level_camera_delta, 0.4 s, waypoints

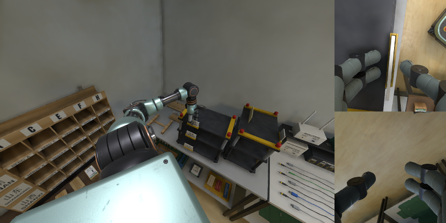R 287 744 -285, 15 98 -9, -22 12 97, 36, tips 0 -27 145, 12 26 147, -12 26 147. L 174 549 551, 20 98 -6, -50 5 -86, 24, tips 0 21 146, 12 -20 147, -12 -20 147. Base. Head 65 40. Camera 1694, 0 64 76, 100 0 0

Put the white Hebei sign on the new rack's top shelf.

R500500500500500500501t500500500i500500500m500500500 L505472495500501498511t500508500i500492499m500492500 B500500500
